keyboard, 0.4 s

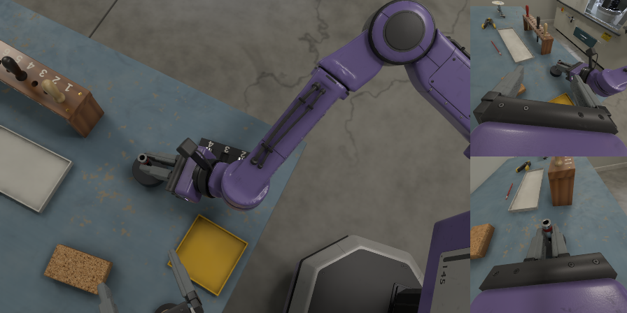R -160 779 237, -85 42 31, 35 0 94, 17. L -131 618 20, -41 40 82, 90 2 44, 94. Camera 1700, 0 95 31, 100 0 0

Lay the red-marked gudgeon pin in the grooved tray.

R> d3 r29 k5 e4 l3 x17
